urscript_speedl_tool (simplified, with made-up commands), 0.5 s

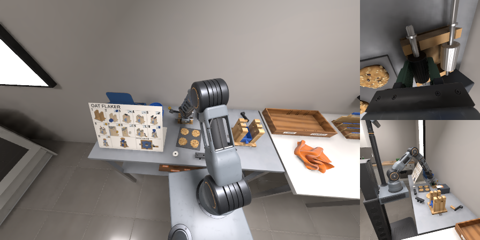R 41 699 556, 2 94 34, 7 -34 94, 34. Base. Head -7 52. Camera 738, 0 79 62, 100 0 0

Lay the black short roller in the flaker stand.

speedl(in_tool([-0.085, 0.057, -0.138, 0.07, -0.07, -0.75]), a=5)
rq_move(255)
set_base([0.000, 0.000, 0.000])
set_head([0.00, 0.00])
